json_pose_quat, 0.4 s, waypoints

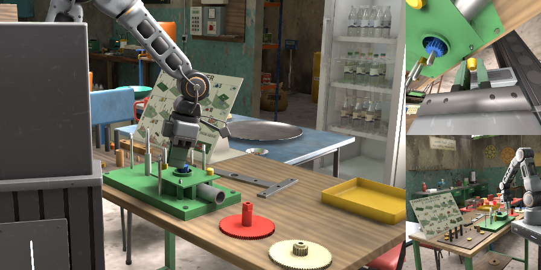R 57 -309 122, 0 21 -98, -100 0 0, 16. Base. Camera -1087 -109 474, 95 -22 -24, -22 -97 1
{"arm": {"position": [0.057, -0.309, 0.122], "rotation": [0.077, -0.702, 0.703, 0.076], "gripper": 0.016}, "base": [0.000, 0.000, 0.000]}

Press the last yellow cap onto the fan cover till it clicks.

{"arm": {"position": [0.056, -0.310, 0.105], "rotation": [0.077, -0.703, 0.703, 0.074], "gripper": 0.000}}
